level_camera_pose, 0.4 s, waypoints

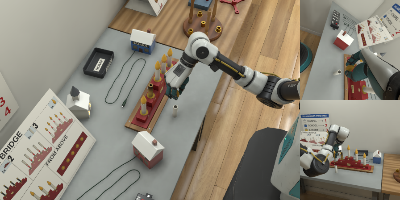R 101 1083 813, -1 100 0, -75 -1 -66, 14, tips 15 31 124, 24 59 126, 7 61 126, -10 43 56, -22 42 51. Base. Camera 1236, 0 81 59, 100 0 0
R525771453499600500425499434014t500500500i500500500m500500500r500500500l500500500 B500500500

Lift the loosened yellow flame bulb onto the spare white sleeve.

R526783453499600500425499434000t501514496i499494498m500492497
